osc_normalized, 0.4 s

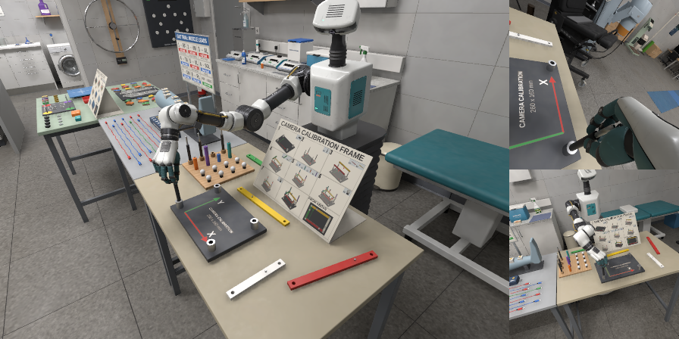R 716 -104 939, -2 4 -100, 71 70 1, 4, tips 17 40 123, 22 60 123, 3 57 120, -10 40 66, -22 39 60. Base. Camera 956 742 1466, -49 -71 -52, -81 59 -4

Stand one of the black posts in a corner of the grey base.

[-0.004, -0.003, -0.055, 0.000, 0.000, 0.000, 1.00, 0.000, 0.000, 0.000, 0.000, 0.000, 0.000, 0.000, 0.000, 0.000, 0.000, 0.000, 0.000, 0.000, 0.000, 0.000, 0.000, 0.000, 0.000]
